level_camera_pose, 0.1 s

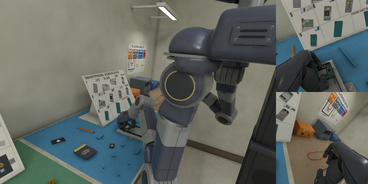R 216 314 1031, -15 94 30, -29 -33 90, 22, tips 17 21 106, 17 72 108, 6 44 75, -10 40 66, -21 39 60. L -24 417 731, 14 94 31, 92 0 -40, 11, tips 17 -29 106, 18 -65 108, 7 -44 72, -10 -42 63, -22 -40 57. Base. Camera 434, 2 28 96, 100 -8 0
R554578508485594530471467590022t500500500i500500500m500500500r500500500l500500500 L494604433514594531592500460011t500500500i500500500m500500500r500500500l500500500 B500500500

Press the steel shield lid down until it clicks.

R554578508485594530471466590022 L495600432r500500502l500501501
